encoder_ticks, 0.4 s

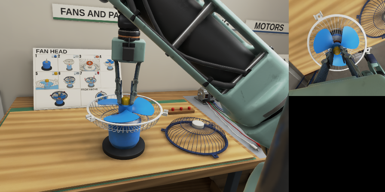R joints -80 53 -84 98 54 80 168, 462 232 199, 0 1 -100, -1 -100 -1, 27. Torso joints 330. Base. Camera -163 246 447, 93 -11 -36, -9 -99 7
1140,2654,1094,3160,2667,2963,3957,27,330,0,0,2048

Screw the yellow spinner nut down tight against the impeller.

1141,2653,1095,3160,2666,2961,3951,42,330,0,0,2048
